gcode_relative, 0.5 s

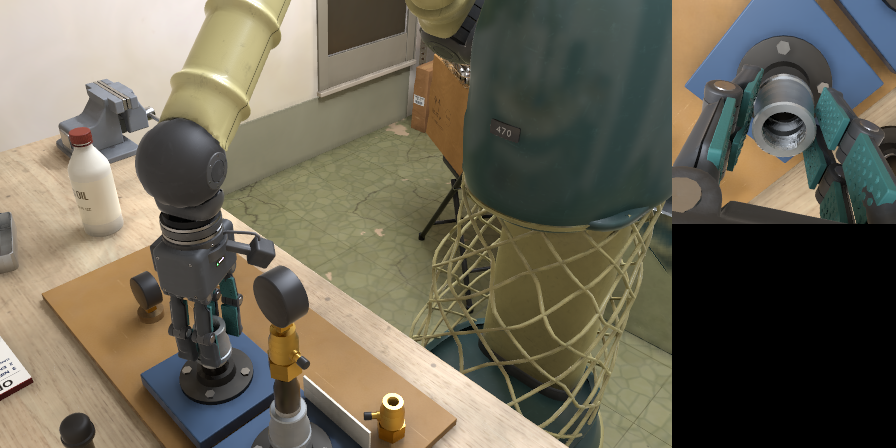R 842 39 107, 0 0 -100, 88 48 0, 42. Base. Camera 1080 528 620, -55 -62 -56, -74 67 0

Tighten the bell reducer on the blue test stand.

G91 G1 X-0.7 Y-0.6 Z-0.7 A-0.3 B0.4 C11.0 S56.9
